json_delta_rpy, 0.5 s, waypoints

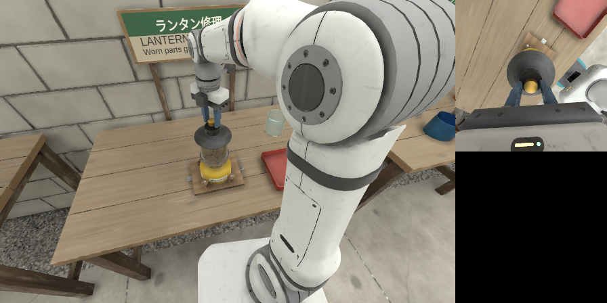R 477 142 307, 0 0 -100, -69 -73 0, 38. Camera 2 141 676, 67 -7 -74, -11 -99 0

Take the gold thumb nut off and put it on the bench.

{"arm": {"position": {"x": 0.4, "y": -0.4, "z": -0.5}, "rotation": {"roll": -0.1, "pitch": -0.1, "yaw": -34.1}, "grip": 0.00}}
